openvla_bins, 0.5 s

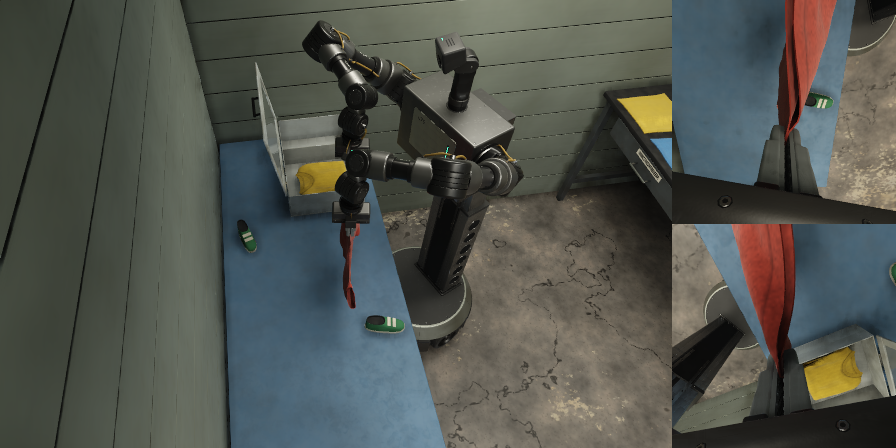R 53 -192 1734, 0 60 80, -100 -2 1, 3. L 44 24 1571, 0 60 80, 100 3 -2, 2. Base. Camera 1772, 0 -60 -80

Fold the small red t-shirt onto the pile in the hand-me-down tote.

128 123 132 128 128 128 13 128 133 124 128 128 128 0 128 128 128
